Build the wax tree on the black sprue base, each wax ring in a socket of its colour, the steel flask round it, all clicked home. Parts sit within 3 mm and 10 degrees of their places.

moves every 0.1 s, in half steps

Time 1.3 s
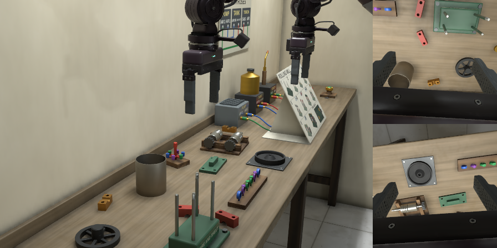C517 R585567572500600500450500413110e656486595 L506567488500600500450500413110e561490436

R502498500 L504498499
R502494500 L504494499
R504482499e496484499 L502480500e497484509
R504464499e496466499 L502464500e497468509
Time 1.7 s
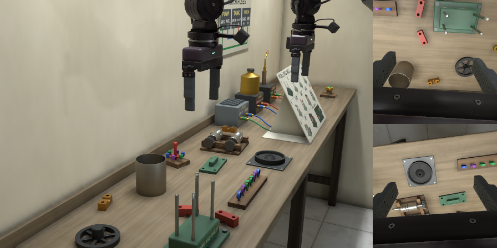C517 R585564572500600500450500413110e656484595 L506564488500600500450500413110e562488437

R502452500e496458499 L504452499e497458509
R504448499e495458497 L506448499e500458510
R502454500e495458497 L504452499e500460510
R502460500e494462499 L502460500e498464510
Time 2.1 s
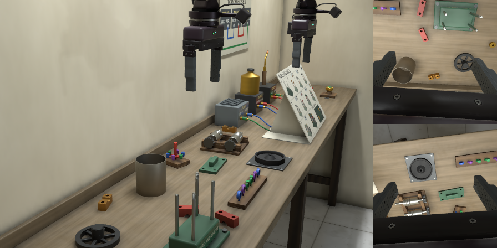C517 R585555572500600500450500413110e657475594 L506554488500600500450500413110e562478437

R502462500e494464499 L502462500e495464509
R502464500e494464501 L502464500e495464507
R504474499e492466501 L502472500e495466505
R504488499 L504486499e495482507
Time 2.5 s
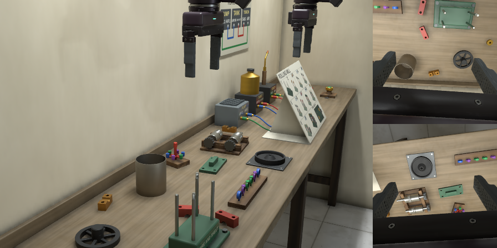C517 R585547572500600500450500413110e656466595 L506546488500600500450500413110e562470437

hold
hold
hold
hold
hold
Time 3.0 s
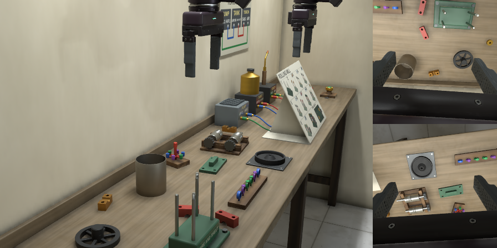C517 R585547573500600500450500413110e656466595 L506547488500600500450500413110e561470436

B504497494
B512492485
B521486474
B528481464
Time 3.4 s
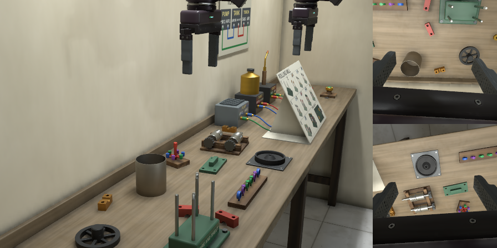C517 R586546579500600501446501416110e658466600 L504546498500600501447501415110e557470447

B534477456
B539473451
B541471447
B541471446
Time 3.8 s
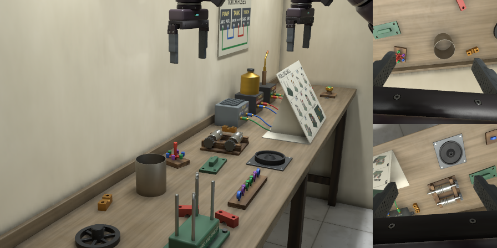C517 R593548610500600500435500424110e667466618 L499547543500600500435500424110e544470481

B540471447
B538473450
B534476455
B529480462
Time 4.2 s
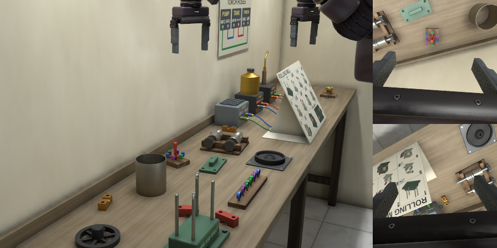C517 R605547639500600500424500435110e680466635 L503547586500600500424500435110e537469518

B522485471
B514491482
B506496492
hold
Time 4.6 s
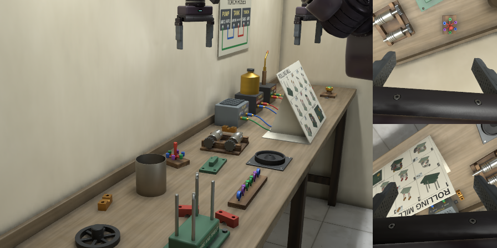C517 R612547650500600499420500440110e686466641 L506546604500600499420500440110e536469533

R499496490
hold
L501502504
hold
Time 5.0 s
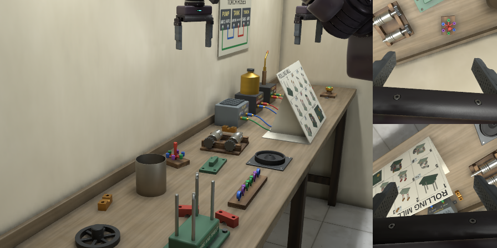C517 R611547648500600500420500440110e686466641 L505547602500600500420500440110e536470533

hold
hold
hold
hold
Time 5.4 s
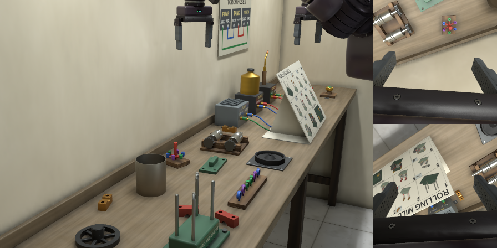C517 R611547649500600500420500440110e686466641 L506547603500600500420500440110e536470533

L499512496500506500460
L495530497500512500460
L489554494500522500460
L485574492500532500500
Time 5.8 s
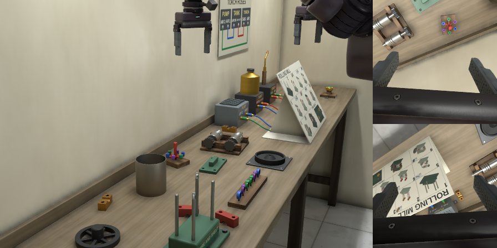C517 R611547649500600500420500440110e686466641 L504553602500600500415500448095e534472533

L482584489500536500460
L482584489502536500460e470554503
L482584489502536502460e468562503
L480586489500536502460e471566506
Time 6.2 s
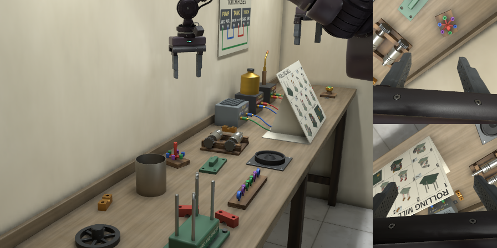C517 R611547649500600500420500440110e686466641 L500572600500600500404500474059e528483533

L482586491500538500467e475564510
L482586491500538500500e481562507
L482586491502536502500e483566509
L482586491502536502500e487564510
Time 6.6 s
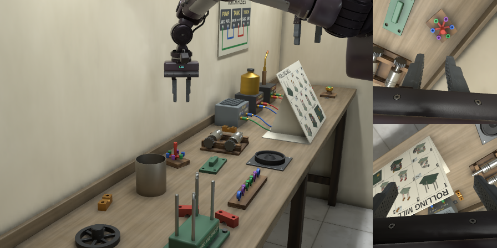C517 R611547649500600500420500440110e686466641 L495592598500600500400500502030e523497533

L484586490500538500500e492560515
L486584490500536500500e494564517
L489580494500530502500e496558517
L493572495500524502500
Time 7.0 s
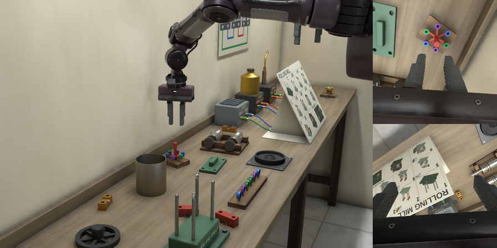C517 R611547649500600500420500440110e686466641 L491611596500600500404500528026e521510535

L500550498500514500500
L502530498
L502512498
hold
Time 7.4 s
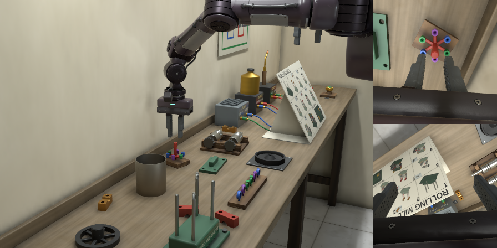C517 R611547649500600500420500440110e686466641 L491620596501600500406501534026e522514538

hold
hold
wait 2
L504496499
L506494497
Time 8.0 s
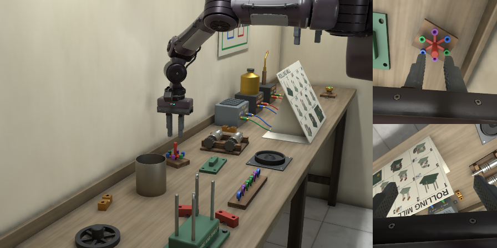C517 R611547649500600500420500440110e686466641 L491619596500600500406500534026e522514538

L506496497
hold
hold
hold
L502506500
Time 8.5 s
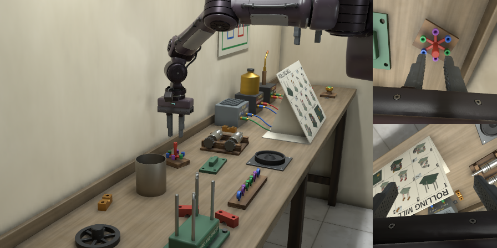C517 R611547649500600500420500440110e686466641 L491619596500600500406500534026e522514537

L502518498
L504530497
L504538497
L502532500
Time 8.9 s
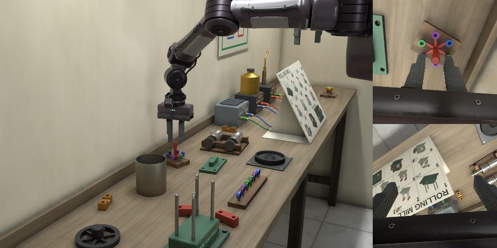C517 R611547649500600500420500440110e686466641 L491626596500600500406501534026e522518539

L502520500
hold
L504500497502500502500
hold
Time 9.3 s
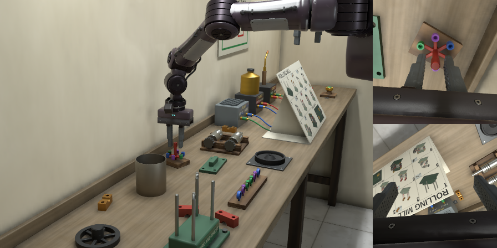C517 R611547649500600500420500440110e686466641 L491629596500600500406500534026e523519540

L502496498
hold
hold
L502498500500500500474
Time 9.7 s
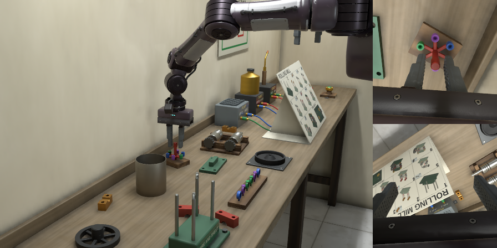C517 R611547649500600500420500440110e686466641 L491629596500600501406500534026e523519539

hold
hold
L504498497
hold
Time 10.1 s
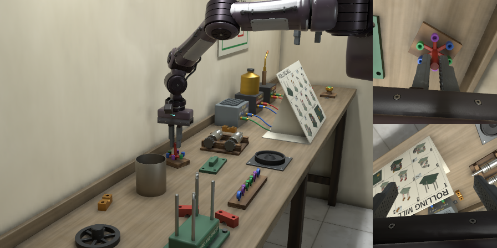C517 R611547649500600500420500440110e686466641 L491629596500600501406500534012e523519539

hold
L502490500
L502476500
L510454499
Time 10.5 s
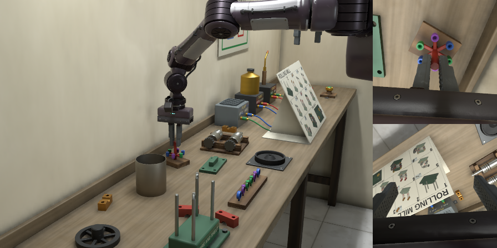C517 R611547649500600500420500440110e686466641 L491626596500600501406500534012e522518539

L524432498498496500500
L549426501500492500500e495456479
Re492502501 L579442500500490500500
L600462503500490500500e497480480
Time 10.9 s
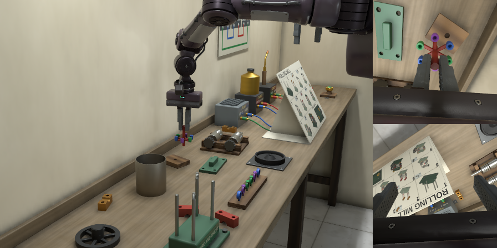C517 R611547649500600500420500440110e686465642 L501613597500600501404499529012e520510532

L608480504498490498500
L610486506498490498500
L614494505500490498500
L614494503500488500500
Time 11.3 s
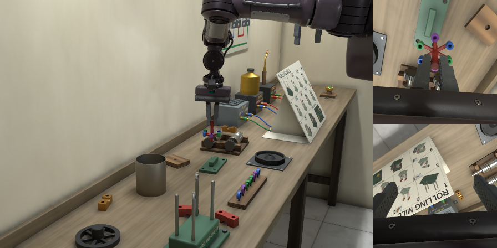C517 R611547649500600500420500440110e686466641 L521610598500600500403500523012e520509530

L614492503500488500500e506502529
L614492503500490498500e510500539
L612492505500490498500
L612498505500488500500
